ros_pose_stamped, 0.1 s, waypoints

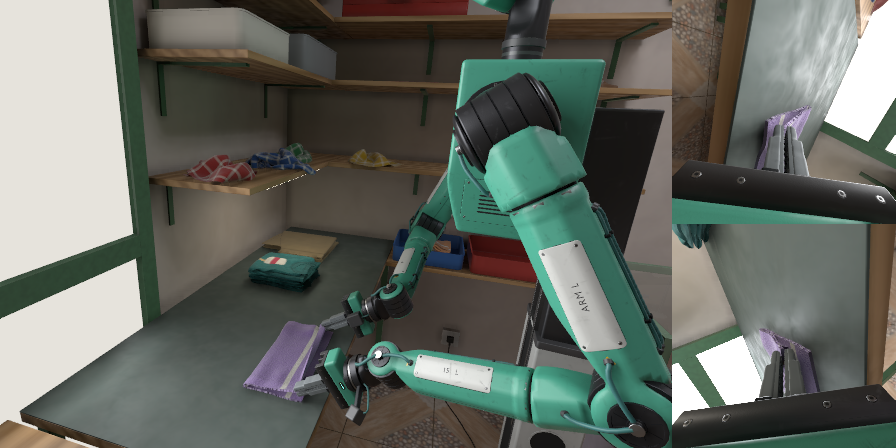R 423 -12 828, 86 16 -49, -50 1 -87, 4. L 377 239 827, 86 7 -51, 49 16 85, 2. Base. Camera 96 839 1387, 34 -90 -28, -93 -36 5
right_pose: {position: {x: 0.4233, y: -0.0124, z: 0.8279}, orientation: {x: -0.635, y: 0.586, z: -0.301, w: 0.404}}
right_gripper: {position: 0.0036}
left_pose: {position: {x: 0.3772, y: 0.2391, z: 0.8272}, orientation: {x: 0.549, y: 0.673, z: 0.344, w: 0.357}}
left_gripper: {position: 0.0024}
base: {forward: 0.0000, left: 0.0000, turn_left: 0.000}

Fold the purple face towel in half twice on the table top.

right_pose: {position: {x: 0.4223, y: -0.0137, z: 0.8258}, orientation: {x: -0.635, y: 0.591, z: -0.296, w: 0.400}}
right_gripper: {position: 0.0039}
left_pose: {position: {x: 0.3749, y: 0.2392, z: 0.8254}, orientation: {x: 0.548, y: 0.674, z: 0.345, w: 0.356}}
left_gripper: {position: 0.0044}
base: {forward: 0.0001, left: 0.0000, turn_left: 0.001}
